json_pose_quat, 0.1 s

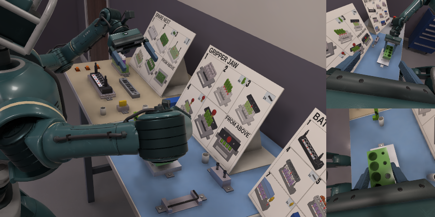R 414 -70 61, 1 62 -79, 100 0 1, 56. L 435 136 262, 21 -83 -52, -98 -19 -9, 110. Base. Camera 39 -939 692, 36 81 -46, 92 -40 3
{"right": {"position": [0.414, -0.070, 0.061], "rotation": [0.228, -0.666, -0.670, -0.234], "gripper": 0.056}, "left": {"position": [0.435, 0.136, 0.262], "rotation": [0.281, 0.659, -0.571, 0.400], "gripper": 0.110}, "base": [0.000, 0.000, 0.000]}

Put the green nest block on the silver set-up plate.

{"right": {"position": [0.418, -0.065, 0.061], "rotation": [0.232, -0.667, -0.669, -0.234], "gripper": 0.046}}
